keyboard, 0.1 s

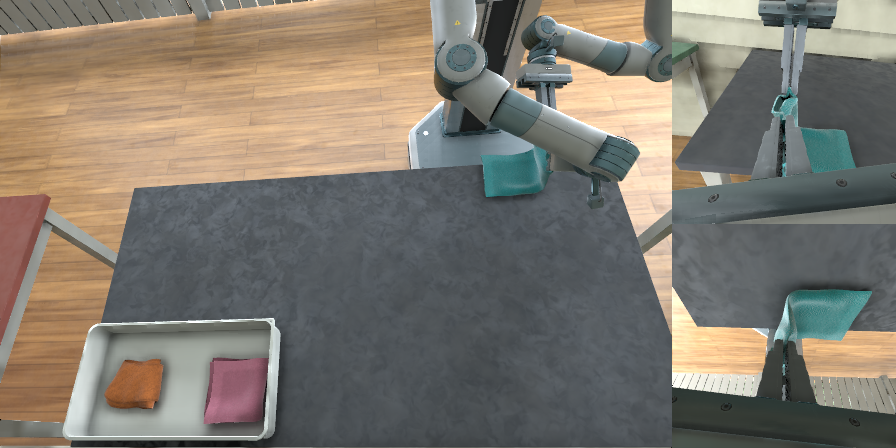R 435 932 610, 0 84 55, -99 -6 10, 5. L 442 932 716, 0 36 -93, -97 -22 -9, 5. Base. Camera 1056, -11 89 45, 99 12 0

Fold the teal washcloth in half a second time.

R> a7 f2 q3 l2 x2 L> a7 f3 e2 l4 x2
